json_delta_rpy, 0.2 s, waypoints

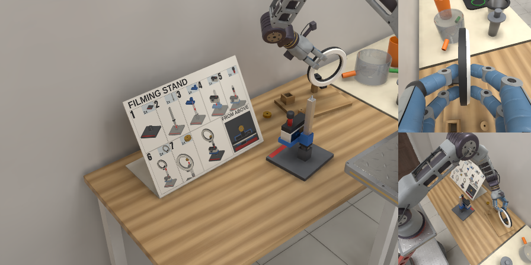R 756 -214 194, -14 -75 -65, -97 23 -6, 9, tips 19 -12 145, 18 13 145, -18 13 146, -18 -13 145. Camera -223 996 1030, 65 -47 -60, -60 -80 -2

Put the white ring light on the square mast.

{"arm": {"position": {"x": -8.0, "y": 5.9, "z": 30.0}, "rotation": {"roll": 0.2, "pitch": -2.1, "yaw": -9.4}, "grip": 0.00, "thumb": {"thumb_x": -0.5, "thumb_y": 27.4, "thumb_z": -16.4}, "index": {"index_x": 0.0, "index_y": -38.0, "index_z": -25.0}, "middle": {"middle_x": 0.0, "middle_y": -39.0, "middle_z": -26.0}, "ring": {"ring_x": 0.0, "ring_y": 38.4, "ring_z": -25.5}}}
